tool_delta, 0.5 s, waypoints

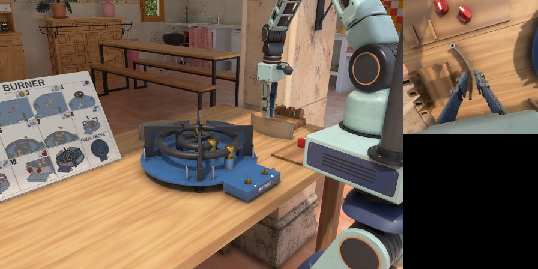R 249 369 1259, 0 100 0, -68 0 -73, 21. Base. Camera 462, 0 34 94, 100 0 0

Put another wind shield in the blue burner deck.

R498500536500499500479 B500500500
